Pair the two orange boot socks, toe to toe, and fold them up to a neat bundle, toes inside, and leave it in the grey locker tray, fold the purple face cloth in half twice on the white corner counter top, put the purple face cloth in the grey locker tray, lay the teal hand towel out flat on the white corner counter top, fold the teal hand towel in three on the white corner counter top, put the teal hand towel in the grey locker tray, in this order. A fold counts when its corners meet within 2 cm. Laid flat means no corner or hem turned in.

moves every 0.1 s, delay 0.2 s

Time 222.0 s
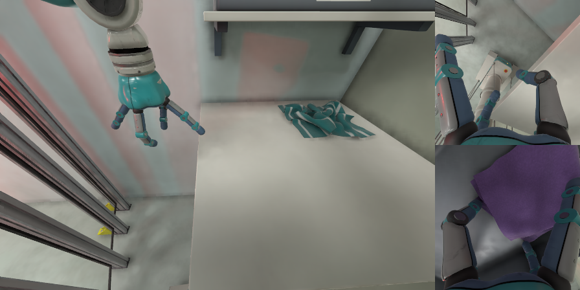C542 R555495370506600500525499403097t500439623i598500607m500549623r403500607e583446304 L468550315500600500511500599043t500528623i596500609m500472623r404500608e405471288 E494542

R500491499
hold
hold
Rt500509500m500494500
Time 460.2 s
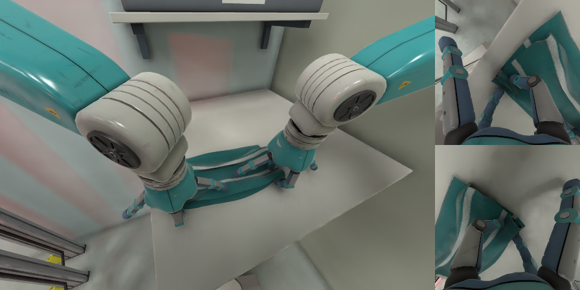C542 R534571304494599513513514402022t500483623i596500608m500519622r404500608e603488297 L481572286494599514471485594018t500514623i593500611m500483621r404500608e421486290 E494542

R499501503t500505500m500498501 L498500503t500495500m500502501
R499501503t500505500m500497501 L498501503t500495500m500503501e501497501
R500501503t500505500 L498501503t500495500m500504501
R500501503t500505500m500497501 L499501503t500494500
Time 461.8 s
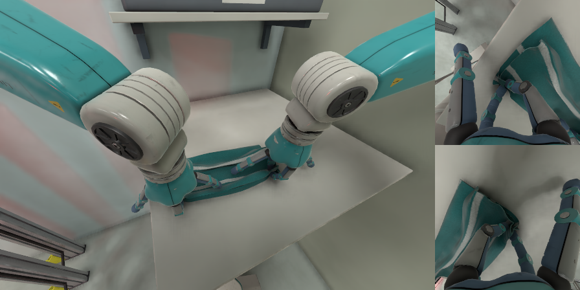C542 R533571306494599513513514402002t500493623i596500609m500508623r404500608e602487298 L480572289494599514470485594000t500503623i582500620m500489622r414500616e421484291 E494542

R498470505i495500504r505500504e501480504 L499470505499500500500r506500503
R498471504i495500504r505500504e500479504 L498471505r505500502
R498481502499500500500i494500504r506500504 L499482502
Ri494500504r506500504 L500493500r502500501
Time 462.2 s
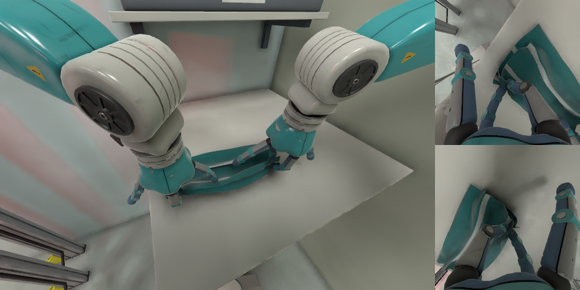C542 R533564307494599513513514402000t500494623i590500613m500508623r409500613e603482299 L480564290494599513470485594000t500503623i581500620m500489623r421500620e419479291 E494542

Ri494500503r506500504
Ri494500503r506500503
Ri494500503r506500503
hold
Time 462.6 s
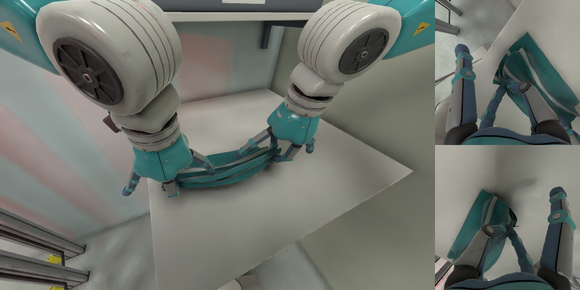C542 R533559308494599512513513402000t500494623i583500618m500508623r416500618e603479299 L480560291494599513470486594000t500503623i581500620m500489623r425500622e418476291 E494542

Ri496500502r505500502
Ri497500502
hold
hold
hold
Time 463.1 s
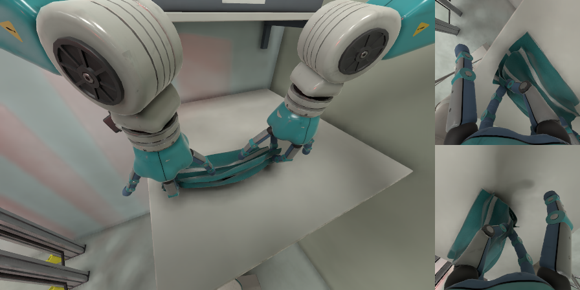C542 R533560308494599512513513402000t500494623i577500621m500508623r424500621e603479299 L480560291494599513470486594000t500503623i581500620m500489623r425500622e418476291 E494542

R498484508501500500500i499500500 L497484508501500500500
R496470516502500500500 L494470516502500500500
R494465521503500501500 L492465521503500501500
R493467523503500501500 L492468522
R492469526503500501500 L492470525503500502500
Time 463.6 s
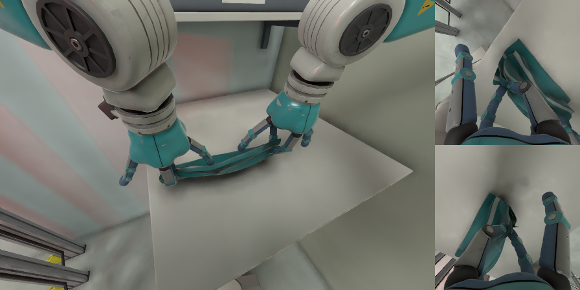C542 R532554312494599514513514402000t500494623i575500622m500508623r425500621e603475300 L478554294494599514470485594000t500503623i581500620m500489623r425500622e416471291 E494542

R491472528504500502500 L491472528504500502500e495478498
R491474529504500502500 L490474529504500502500e494478497
R492477528504500502500e493490503 L491477528504500501500
R495487517 L495486517503500501500
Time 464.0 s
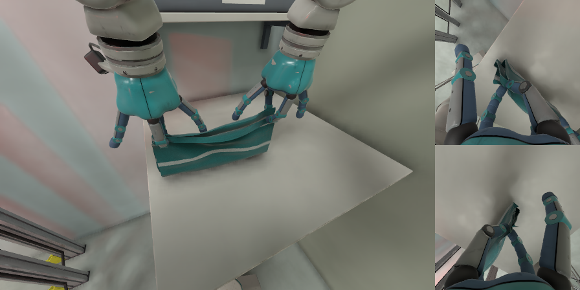C543 R528542323492598519512519403000t500494623i575500622m500507623r425500621e601469301 L475542305492598519471480594000t500503623i581500620m500489623r425500622e412462290 E494542

hold
R500499498 L500499499
hold
hold
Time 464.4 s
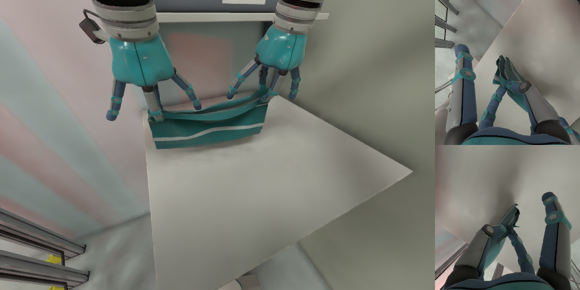C542 R526535331490597522512523403000t500494623i575500622m500507623r425500621e599466302 L472536313491597523471476593000t500503623i581500620m500489623r425500622e411457290 E494542

hold
hold
hold
hold
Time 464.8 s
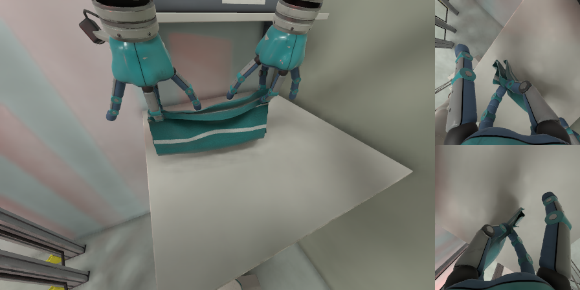C542 R526535331490597522512523403000t500494623i575500622m500507623r425500621e599466302 L472536313491597523471476593000t500503623i581500620m500489623r425500622e411457290 E494542

hold
hold
hold
hold
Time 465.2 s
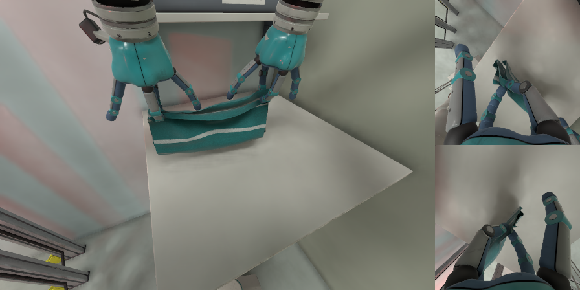C542 R526535331490597522512523403000t500494623i575500622m500507623r425500621e599466302 L472536313491597523471476593000t500503623i581500620m500489623r425500622e411457290 E494542

hold
hold
hold
hold
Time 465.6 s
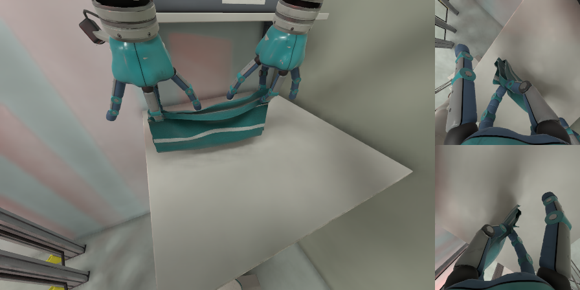C542 R526535331490597522512523403000t500494623i575500622m500507623r425500621e599466302 L472536313491597523471476593000t500503623i581500620m500489623r425500622e411457290 E494542

hold
hold
hold
hold
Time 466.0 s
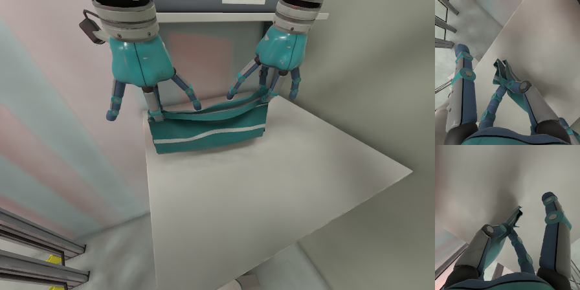C542 R526535331490597522512523403000t500494623i575500622m500507623r425500621e599466302 L472536313491597523471476593000t500503623i581500620m500489623r425500622e411457290 E494542

hold
hold
hold
R500513502506500502500 L499513501505500502500
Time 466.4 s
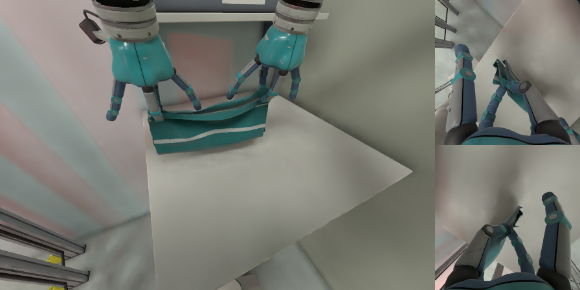C542 R526535331490597522512523403000t500494623i575500622m500507623r425500621e599466302 L472536313491597523471476593000t500503623i581500620m500489623r425500622e411457290 E494542

R500527502511500504500 L499527502510500504500
R503530490509500504500 L503529490509500504500
R506523478 L508523478505500502500
R509520471502500501500 L509521470502500501500
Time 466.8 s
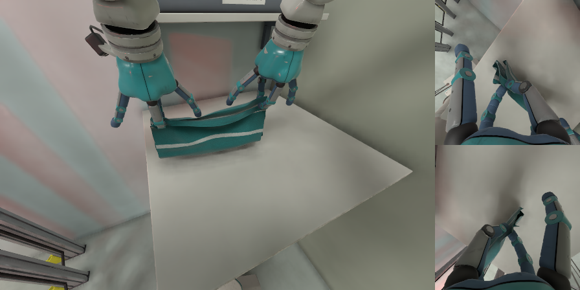C542 R526541332488595529511531405000t500494623i575500622m500507623r425500621e600470301 L472542314488595529472468591000t500503623i581500620m500489622r425500622e413460291 E494542

R509520470502500501500e510514494 L509520470502500501500
R509520472 L509519473
R507518475501500500500 L508518475
R507516477 L507517477
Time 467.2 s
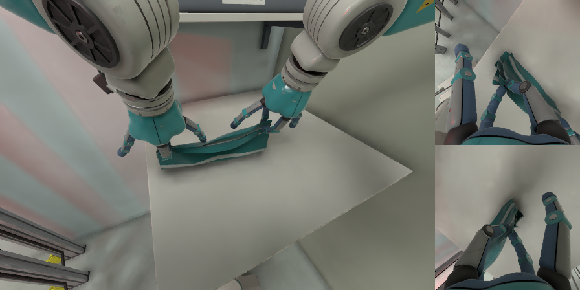C542 R529551321485593534510535407000t500494623i575500622m500507623r425500621e605477299 L475551304485593534473463589000t500503623i581500620m500489622r425500622e419468292 E494542

R507516478 L507517477
R507517478 L507517477e515517499
R507517477 L507517478e515516499
R507517477 L506517478
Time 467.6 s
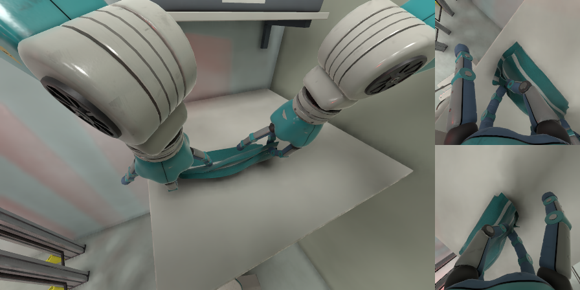C542 R532559312485593535510536407000t500494623i575500622m500507622r425500621e608483296 L479559294485593534473463589000t500503623i581500620m500489622r425500622e425476292 E494542

R506516479e503514494 L506515479
R504509487 L504509486
hold
hold
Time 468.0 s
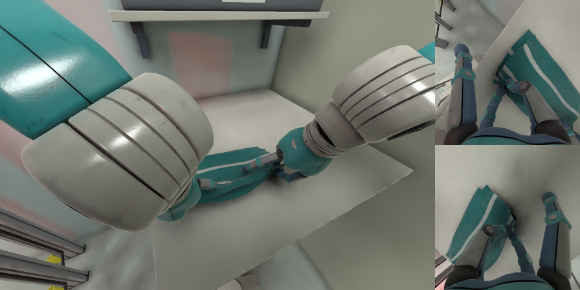C542 R535566302485593534510536407000t500494623i575500622m500507622r425500621e609490293 L481567285485593534473463589000t500503623i581500620m500489622r425500622e430483291 E494542

hold
hold
Rt500526479m500466469 Lt500475479m500534471
Rt500516487i506500497m500476481r495500498 Lt500485487i507500496m500524481r494500497
Rt500495497i514500492m500500496r487500493 Lt500507497i512500492m500502495r486500492
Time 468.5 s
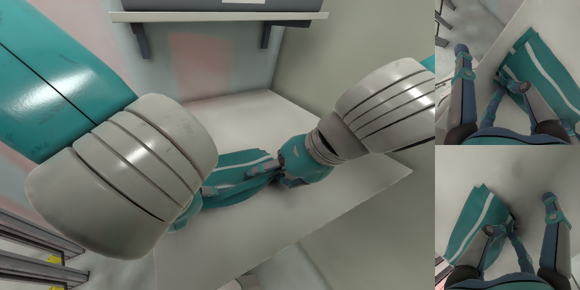C542 R535567301485593534510536407000t500494623i575500622m500507622r425500621e609490293 L482568284485593534473463589000t500503623i581500620m500489622r425500622e431484291 E494542

Rt500483499i517500490m500519500r483500490 Lt500524501i509500493m500484501r485500491
Rt500478501i515500490m500524502r486500491 Lt500524501i510500492m500480502r486500490
Rt500481502i510500493r491500493 Lt500520502i508500493m500481504r490500492
Rt500491500m500510501r495500495 Lt500508500m500491501r494500496
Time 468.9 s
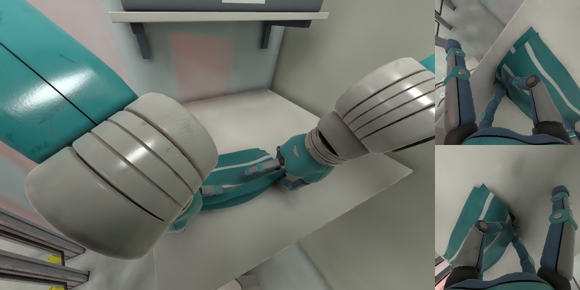C542 R535567301485593534510536407017t500484622i589500614m500514621r411500614e609490293 L482568284485593534473463589019t500517622i589500614m500484621r412500615e431484291 E494542

Rt500498500r497500497 Lt500502500i503500497
R500499499 Li503500497r499500499
R500500499499500500500i501500499 L500500499499500499500
R500501498498500499500 L501501498498500499500i502500498
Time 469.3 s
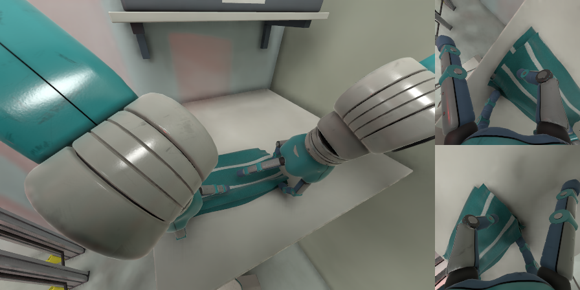C542 R535567301485593534510536407045t500471623i595500609m500529623r405500609e610490293 L482568284485593534473463589045t500529623i594500610m500471623r404500609e431484291 E494542

R500501498497500499500 L501502497497500499500i502500498
R501501497497500499500 L501501497497500499500
R502501495496500498500 L501500495496500498500
R502500492495500498500 L502500493496500498500i502500498
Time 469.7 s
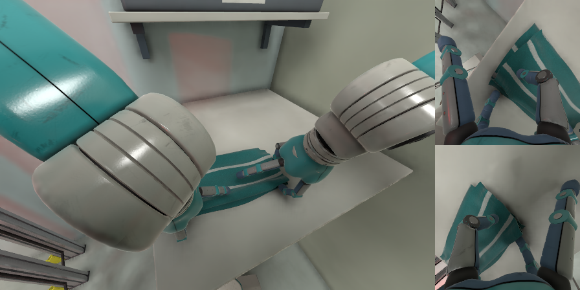C542 R535568301486594531511533406044t500471623i595500610m500529623r404500608e609490293 L482569283486594531473466590045t500529623i594500611m500471623r404500608e430485291 E494542

R502499491495500498500 L503500491495500498500
R503498490495500497500 L503499490494500497500
R503496491494500497500 L502496491494500497500i502500498
R501492493494500497500 L502491493494500497500
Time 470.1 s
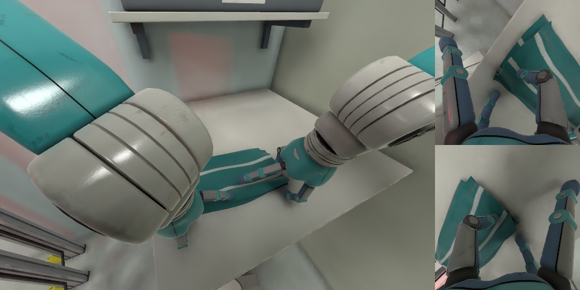C542 R536569297489596525512526404044t500471623i595500610m500529623r404500608e609490294 L483569280489596525472473592045t500529623i593500612m500471623r404500608e429486291 E494542

R500481499494500498500e497483506 L501481499494500498500i502500498
R498474504494500498500e497476508 L498474504494500498500i504500496
R498480504 L498481504
L499492501
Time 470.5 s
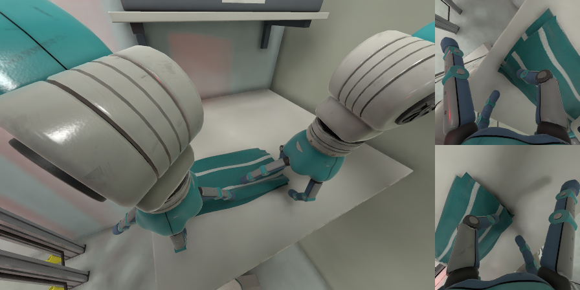C542 R537563296493598516512517402044t500471623i595500610m500529623r404500608e608486295 L483564278493598516471483594045t500529623i592500613m500471623r404500608e425483291 E494542

R501498499499500500500
hold
L500499499
hold
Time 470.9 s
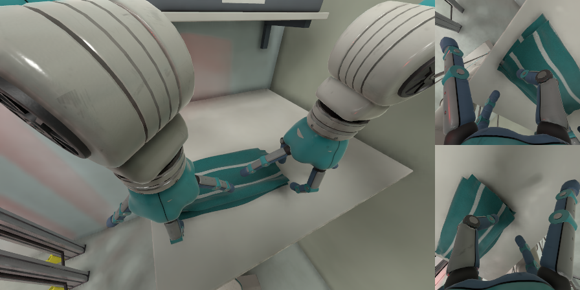C542 R537560296494599513513514402044t500471623i595500610m500529623r404500608e607481297 L483561279494599514471485594045t500529623i592500612m500471623r404500608e423480292 E494542

hold
hold
R501500500
hold
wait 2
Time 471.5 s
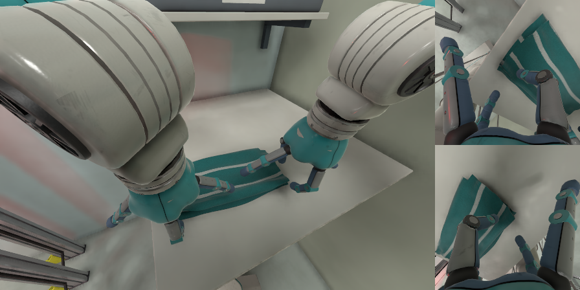C542 R537560297494599513513514402044t500471623i595500610m500529623r404500608e607481297 L483561279494599514471485594045t500529623i592500612m500471623r404500608e423480291 E494542

R496500515499488498500t500508500m500492500
R493501532498476497500t500503499i501500499m500496499
R492501540497471496500t500512495i499500501m500483493r502500502 L500499500
R492501539496471496500t500504500i501500499m500496500r499500500
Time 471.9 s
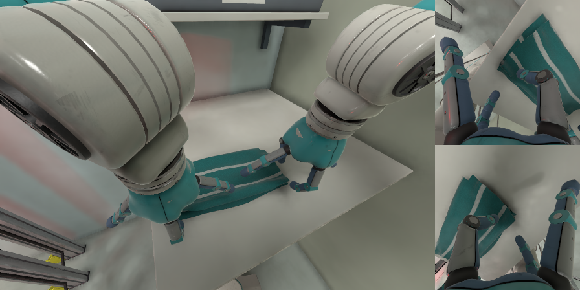C542 R536561299494599512519513403041t500473623i595500610m500528623r404500608e606481297 L483561279494599514471485594045t500529623i592500612m500471623r404500608e423480292 E494542

R493501538497471496500t500501502
R493502536497472497500t500499503i502500498m500502504
R494507529498478498500t500505498i501500499m500493497r501500501
R496512521499486499500t500516492i499500501m500477488r504500504
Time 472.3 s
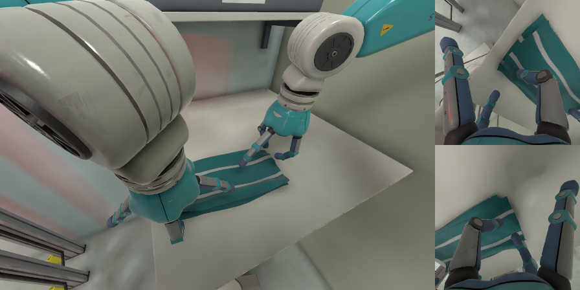C542 R533562316496600505558507419026t500480622i594500610m500519622r404500608e599476301 L483561279494599514471485594045t500529623i592500612m500471623r404500608e423480291 E494542

R498515512500493499500t500503499i502500498m500496499r501500501
R499514506t500505498i500500499m500493497r502500502
R500509502t500491505i503500497m500512507r498500498
R501502500500500500500m500510505
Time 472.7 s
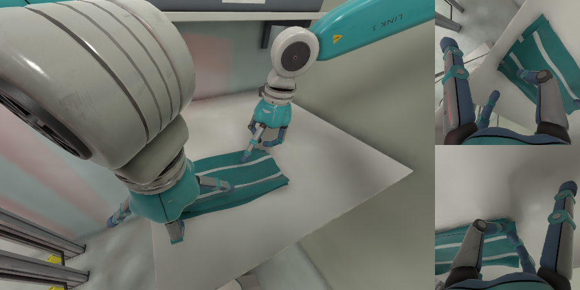C542 R531567326497600502576504435003t500490619i594500611m500506617r405500610e593479303 L483561279494599514471485594045t500529623i592500612m500471623r404500608e423480291 E494542

R500499499i503500497
Ri503500497
Rt500497500m500504500
R500498500
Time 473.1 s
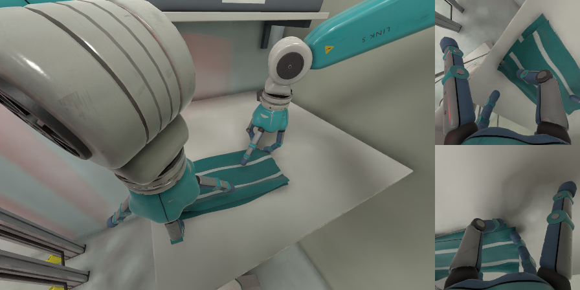C542 R531570327497600502576503435022t500482623i593500611m500517623r406500610e592481303 L483561279494599514471485594045t500529623i592500612m500471623r404500608e423480291 E494542

R500499501m500503500
R500499502
R499499501
R499500501
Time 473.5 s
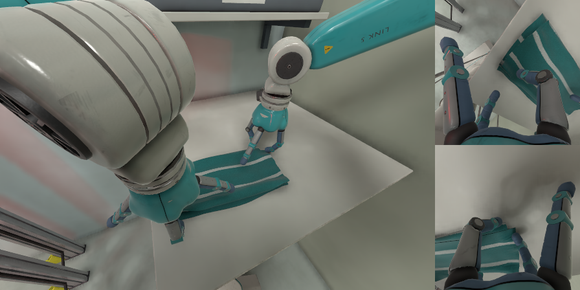C542 R531570327497600502576503435029t500479623i592500612m500521623r406500610e592481303 L483561279494599514471485594045t500529623i592500612m500471623r404500608e423480291 E494542

R500502500
R500503499
R500503499
R500502499
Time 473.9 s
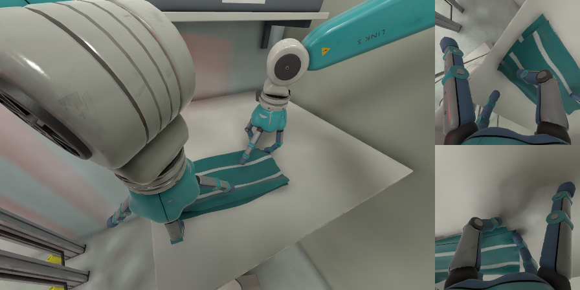C542 R531571328497600502576503435029t500479623i592500612m500521623r406500610e591482303 L483561279494599514471485594045t500529623i592500612m500471623r404500608e423480291 E494542

hold
hold
Rt500505500m500497501
R500500500
Rt500505500m500497501
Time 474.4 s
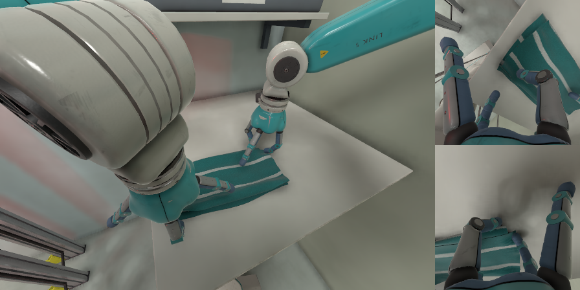C542 R531572328498600502576503435028t500479623i592500612m500520622r406500610e591482303 L483561279494599514471485594045t500529623i592500612m500471623r404500608e423480292 E494542

Rt500504500m500496501
Rt500504499m500496499
Rt500510495i502500498m500487494r501500500
Rt500502499i504500497m500499499r498500498
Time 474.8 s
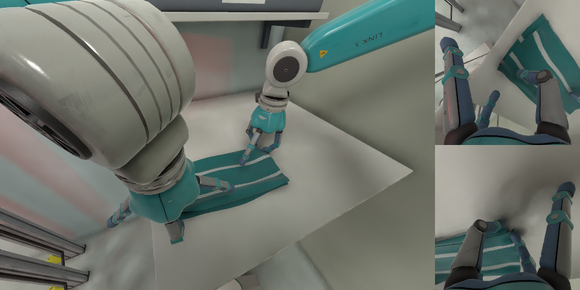C542 R531571328498600502576503435016t500485623i592500612m500515623r406500610e591482303 L483561279494599514471485594045t500529623i592500612m500471623r404500608e423480292 E494542

Rt500503499i503500498m500496499r499500499
Rt500503499i499500500m500495498r501500501
Ri496500503r504500503
Ri495500504m500497499r505500504
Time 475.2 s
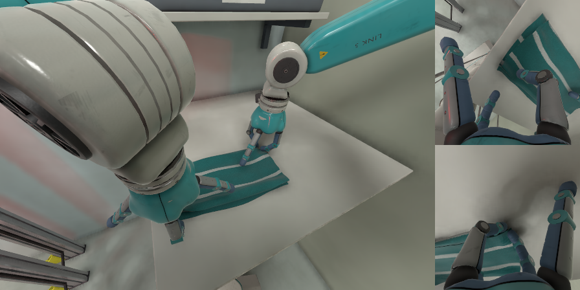C542 R531572328497600502576503435005t500491621i594500611m500509620r407500612e591483303 L483561279494599514471485594045t500529623i592500612m500471623r404500608e423480291 E494542

R499499500t500493503i505500496m500508504r496500496
Rt500493503
Rr497500497
R500499500t500496502m500506503r496500497
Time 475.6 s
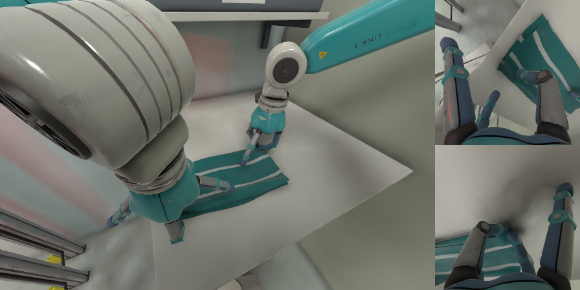C542 R530572328497600502576503435004t500490621i592500612m500508620r409500613e591483303 L483561279494599514471485594045t500529623i592500612m500471623r404500608e423480291 E494542

Rt500498501m500506503
R499499500m500507503r496500497
Rt500501500m500507503r497500497
Rt500501500r497500497
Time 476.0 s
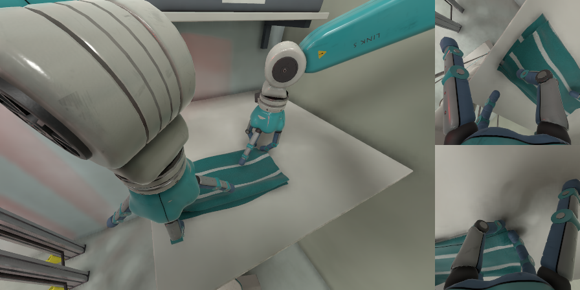C542 R530572328497600502576503435012t500486623i596500609m500511622r407500612e590483303 L483561279494599514471485594045t500529623i592500612m500471623r404500608e423480292 E494542

Rm500506504
hold
Rm500506503
hold
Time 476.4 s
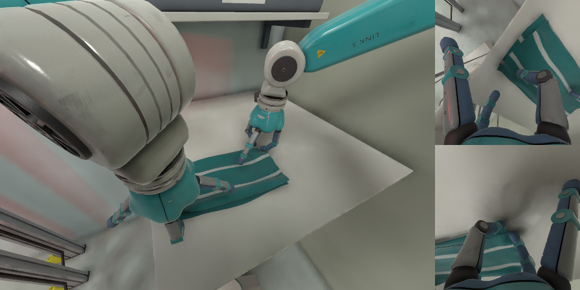C542 R530571329497600502576504435013t500487623i596500609m500513623r404500609e590483303 L483561279494599514471485594045t500529623i592500612m500471623r404500608e423480292 E494542

R501501499500498500500t500502499m500498500
R501501499500493500500t500507497i499500501m500491496r503500502
R500501500500490500500t500503499i500500499m500497499r500500501
R499501500500489500500t500507497i498500502m500491495r503500502
R499500500500489500500t500509495i495500504m500487492r504500503
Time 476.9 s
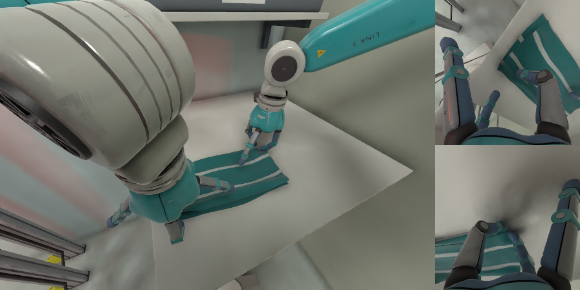C542 R530571329497600502579503438008t500489622i596500609m500510622r404500609e590482303 L483561279494599514471485594045t500529623i592500612m500471623r404500608e423480292 E494542

R499499500500489500500i494500505m500489494r505500504
R499498500500492500500t500505498i494500505m500494497r505500504
R500498500500496500500t500503498i495500504m500496498r505500504
R500499499t500502499i496500503m500497499r506500504
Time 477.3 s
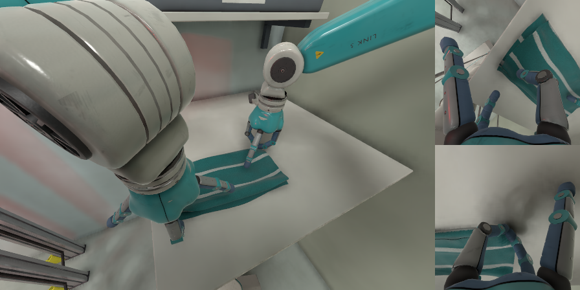C542 R530572329497600501588503452000t500494620i591500613m500503618r408500612e589483303 L483561279494599514471485594045t500529623i592500612m500471623r404500608e423480291 E494542

R500499499t500501499m500499500r506500504
Rt500500501i499500500m500501501r506500503
Rt500499501i502500499m500502502
R500498499t500499501i504500497m500503502r499500500
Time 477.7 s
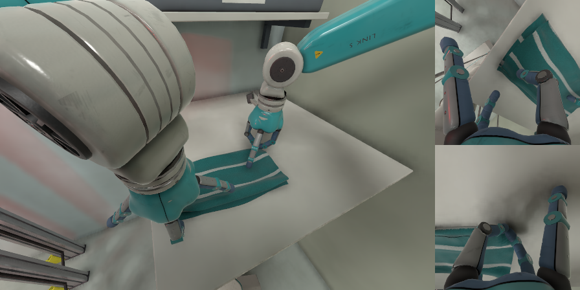C542 R529572329497600501589503455000t500493621i586500617m500504619r415500616e589483303 L483561279494599514471485594045t500529623i592500612m500471623r404500608e423480291 E494542

R500496499i506500495m500503502r495500497
R500494499i507500495m500503502r493500496
R500493500t500497501i509500492m500506502r488500491
R500493500
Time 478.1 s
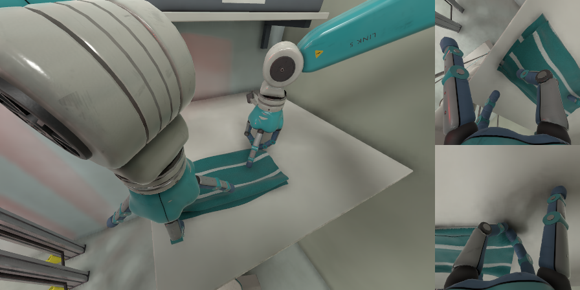C542 R529572329497600501589503455000t500492622i587500616m500505621r416500617e589482303 L483561279494599514471485594045t500529623i592500612m500471623r404500608e423480291 E494542

Rm500503501
R500497499
hold
hold
